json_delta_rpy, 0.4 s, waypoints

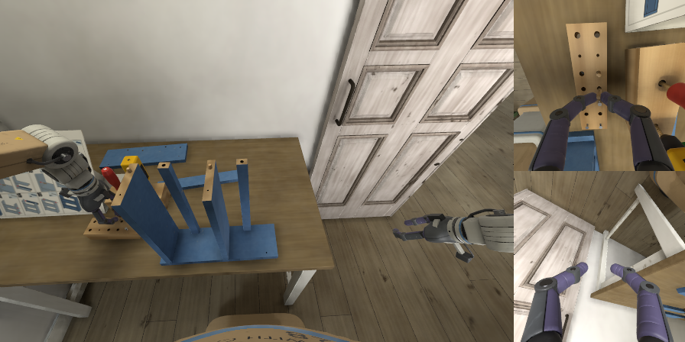R 372 -460 86, 48 17 -86, -46 88 -9, 34, tips 0 -26 146, 0 25 146. L 448 438 79, 0 -1 -100, 100 -2 0, 3, tips 0 9 146, 0 -11 146. Base. Camera 95 -4 675, 66 -2 -75, -4 -100 0

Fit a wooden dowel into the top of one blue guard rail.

{"right": {"position": {"x": 0.3, "y": -0.1, "z": -0.1}, "thumb": {"thumb_x": 0.0, "thumb_y": -0.6, "thumb_z": -0.1}, "index": {"index_x": 0.0, "index_y": 0.3, "index_z": 0.8}}, "left": {"position": {"x": -6.2, "y": -24.7, "z": 81.1}, "rotation": {"roll": 0.1, "pitch": 0.2, "yaw": -3.9}, "grip": 0.00, "thumb": {"thumb_x": 0.0, "thumb_y": -7.5, "thumb_z": -3.5}, "index": {"index_x": 0.0, "index_y": 9.6, "index_z": -4.1}}}
